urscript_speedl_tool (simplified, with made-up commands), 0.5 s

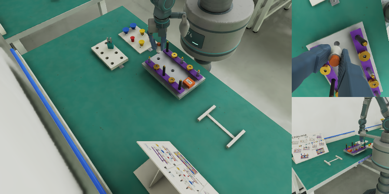R 48 704 744, 0 100 0, 100 0 -1, 20. Base. Camera 1652, -3 84 54, 100 3 0

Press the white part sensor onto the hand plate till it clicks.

speedl(in_tool([-0.003, 0.002, 0.060, 0.00, 0.00, 0.00]), a=5)
rq_move(255)
set_base([0.000, 0.000, 0.000])
